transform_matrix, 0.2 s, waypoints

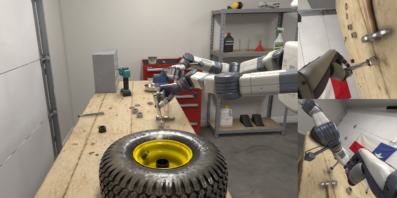R 614 -232 195, 22 53 -82, 32 75 58, 0, tips 21 44 80, 17 48 125, 6 43 74, -10 40 67, -22 38 59. L 690 -84 116, 51 64 -58, -76 65 4, 4, tips 15 -33 125, 16 -58 126, 7 -45 62, -10 -43 56, -22 -42 51. Base. Camera 564 1111 511, 14 -95 -29, -99 -14 -2
right matrix: -0.920 0.321 0.224 0.614 0.392 0.750 0.533 -0.232 0.003 0.578 -0.816 0.195; gripper: 0.000; thumb: 0.021 0.044 0.080; index: 0.017 0.048 0.125; middle: 0.006 0.043 0.074; ring: -0.010 0.040 0.067; little: -0.022 0.038 0.059
left matrix: -0.401 -0.762 0.508 0.690 -0.423 0.646 0.635 -0.084 -0.812 0.040 -0.582 0.116; gripper: 0.004; thumb: 0.015 -0.033 0.125; index: 0.016 -0.058 0.126; middle: 0.007 -0.045 0.062; ring: -0.010 -0.043 0.056; little: -0.022 -0.042 0.051
base: 0.000 0.000 0.000

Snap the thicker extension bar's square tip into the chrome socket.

right thumb: 0.021 0.045 0.080; index: 0.017 0.049 0.125
left matrix: -0.355 -0.764 0.539 0.684 -0.405 0.645 0.648 -0.086 -0.842 0.012 -0.539 0.115; gripper: 0.000; thumb: 0.017 -0.049 0.120; index: 0.018 -0.043 0.120; little: -0.021 -0.041 0.051
